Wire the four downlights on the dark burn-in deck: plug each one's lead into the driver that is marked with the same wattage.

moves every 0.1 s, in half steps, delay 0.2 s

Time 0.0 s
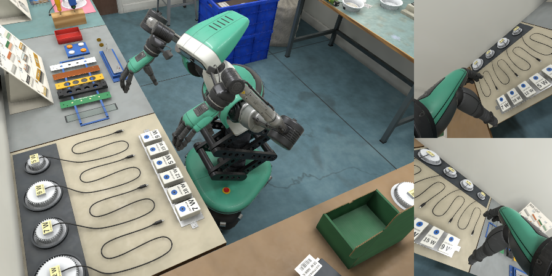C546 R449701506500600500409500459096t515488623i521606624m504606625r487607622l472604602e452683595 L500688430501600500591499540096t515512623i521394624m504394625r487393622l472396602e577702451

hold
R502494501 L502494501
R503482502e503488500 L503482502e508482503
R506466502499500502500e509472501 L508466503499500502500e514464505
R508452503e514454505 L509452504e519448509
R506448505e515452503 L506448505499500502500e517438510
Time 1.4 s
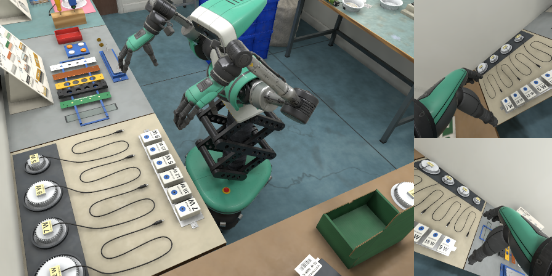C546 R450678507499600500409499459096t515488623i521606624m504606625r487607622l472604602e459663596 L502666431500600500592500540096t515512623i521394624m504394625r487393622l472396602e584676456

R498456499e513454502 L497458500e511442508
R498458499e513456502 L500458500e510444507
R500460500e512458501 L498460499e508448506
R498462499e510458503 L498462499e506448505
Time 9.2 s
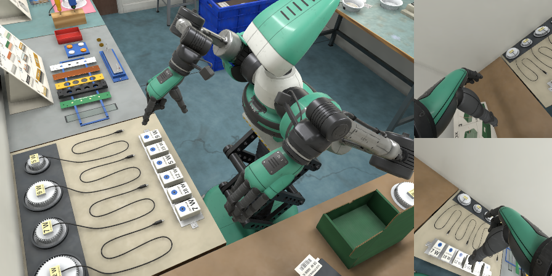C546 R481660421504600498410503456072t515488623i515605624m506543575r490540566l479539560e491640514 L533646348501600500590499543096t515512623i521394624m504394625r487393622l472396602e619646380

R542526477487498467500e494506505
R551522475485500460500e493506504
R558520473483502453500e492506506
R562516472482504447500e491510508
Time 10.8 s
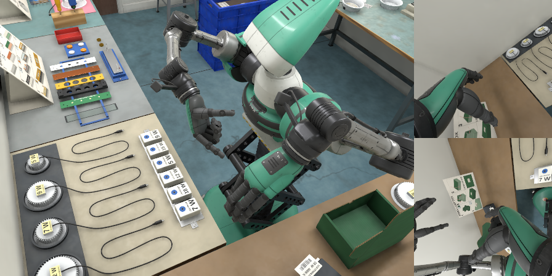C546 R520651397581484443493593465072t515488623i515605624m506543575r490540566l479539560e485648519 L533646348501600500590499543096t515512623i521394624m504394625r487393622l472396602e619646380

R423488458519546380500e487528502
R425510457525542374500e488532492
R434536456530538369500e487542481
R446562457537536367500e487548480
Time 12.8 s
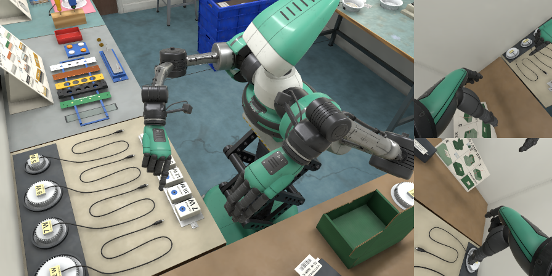C546 R474692398476594474540485410072t515488623i515605624m506543575r490540566l479539560e479676511 L533646348501600500590499543096t515512623i521394624m504394625r487393622l472396602e619646380

R502502544520496481500e500506494
R501500540517496484500e501506498
R502498534514496487500e501504498
R502498528512496489500
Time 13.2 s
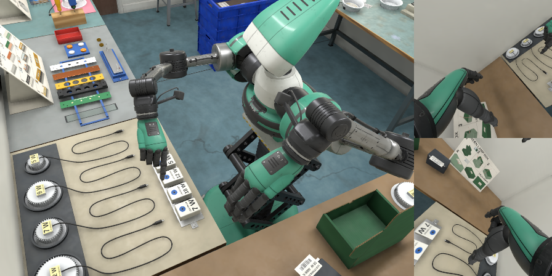C546 R474693409491599491541495409072t515488623i515605624m506543575r490540566l479539560e479678511 L533646348501600500590499543096t515512623i521394624m504394625r487393622l472396602e619646380

R503500520509496492500
R500500513506498495500
R500500506503498497500
hold
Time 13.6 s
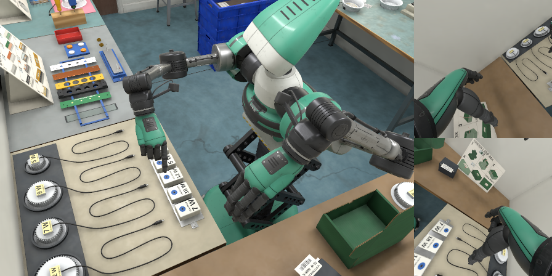C546 R475693415499600499543499410072t515488623i515605624m506543575r490540566l479539560e479679511 L533646348501600500590499543096t515512623i521394624m504394625r487393622l472396602e619646380

hold
hold
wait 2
R497526495t500503501i500492502
R496554493t500508502i500486502
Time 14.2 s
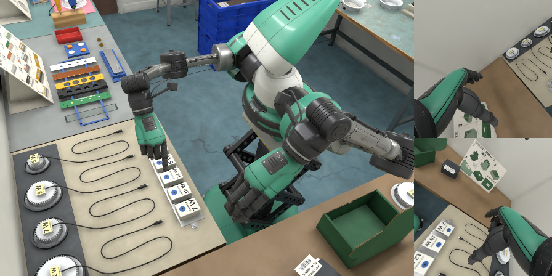C546 R475693416500600500544500410072t515488623i515605624m506543575r490540566l479539560e479678510 L533646348501600500590499543096t515512623i521394624m504394625r487393622l472396602e619646380

R493582490t500511501i500484497
R491592487t500512500i500488493
R491600487t500509498i500490486
R493600488t500509493i501489486
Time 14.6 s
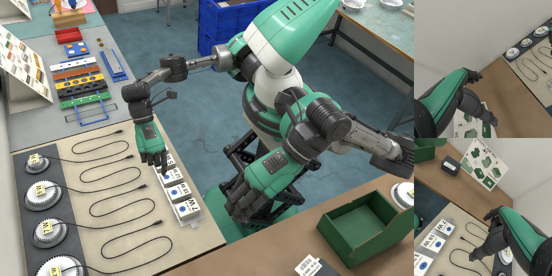C546 R474702414500600500544500410057t515495625i515591625m506543575r490540566l479539560e479683511 L533646348501600500590499543096t515512623i521394624m504394625r487393622l472396602e620646380

R491598487t500512486i501489490
R491600487t500511485i501490496e507538496
R493600488t501511488i501494499
R495600490t501510495i501495500
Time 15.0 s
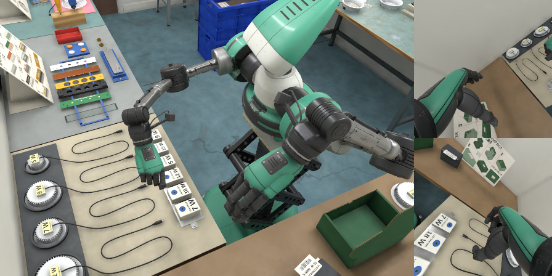C546 R472723411500600500544500410035t516509618i516576609m506543575r490540566l479539560e480693510 L533646348501600500590499543096t515512623i521394624m504394625r487393622l472396602e619646380

R496600493t501510498
R495600494t500502499i501494498m500500499r500500499l500500499
R497596497t500497500i500499500r500500501l501500500
R499590498t501500500r500500501
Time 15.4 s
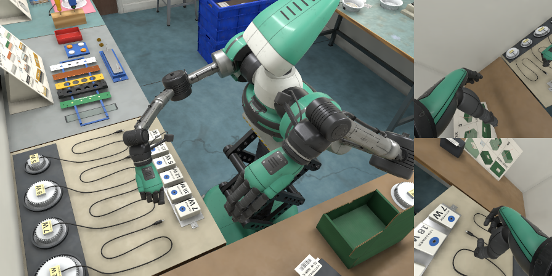C546 R471743409501600500544500410018t517523607i517569608m506543575r490540566l479539560e482702509 L533646348501600500590499543096t515512623i521394624m504394625r487393622l472396602e619646380

R500576500t501503500
R500560500t500504500i500499500
R500534500t500507498i501492497m500500499r500500498l500501498
Rt500501500i499500500m500500501r500500499l500501500
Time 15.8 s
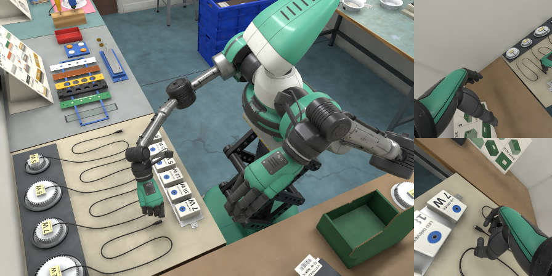C546 R470761408501600500544500410017t517524607i517568608m506543574r490540567l479539560e486709507 L533646348501600500590499543096t515512623i521394624m504394625r487393622l472396602e619646380

Ri500502500m500500501
Ri499504501r500500501l500500501
hold
R498500491
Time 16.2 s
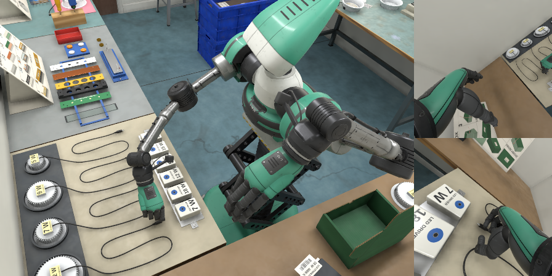C546 R470766408500600500544500410013t517527606i517566607m506543574r490540565l479540559e487711506 L533646348501600500590499543096t515512623i521394624m504394625r487393622l472396602e619646380

R498504472502502501500e512480466
R497514462e522472448
R496528463499502502500e527480443
R497534476499502502500e528490456
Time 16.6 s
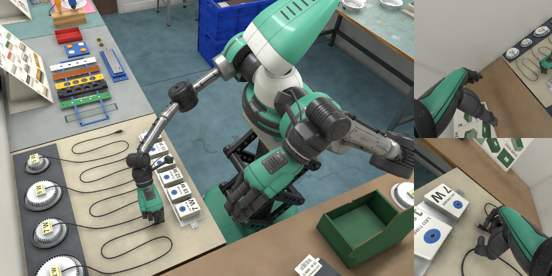C546 R470766406500600500543500410014t517526606i517567607m506543574r490540566l479539560e488710503 L533646349501600500590499543096t515512623i521394624m504394625r487393622l472396602e619646380

R501530490e519498472
R500520500
R499510502
hold
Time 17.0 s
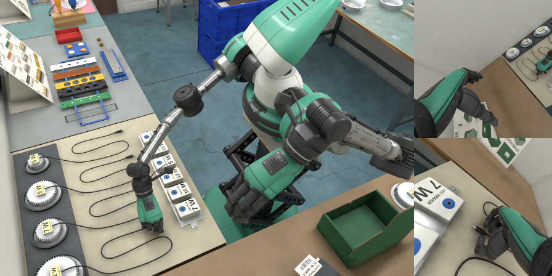C546 R470772401500600501542501409014t517526606i517567607m506543574r490540566l479540560e494706494 L533646348501600500590499543096t515512623i521394624m504394625r487393622l472396602e619646380

hold
hold
R499500502t500503500i500498501
Rt500505500i500496501
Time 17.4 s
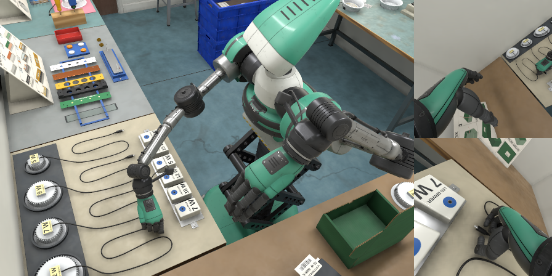C546 R470773401500600500542500409014t517526606i517567607m506543574r490540566l479540560e494707493 L533646348501600500590499543096t515512623i521394624m504394625r487393622l472396602e619646380

hold
Rt500503500i500495500
Rt500502500i500495500
R500500500
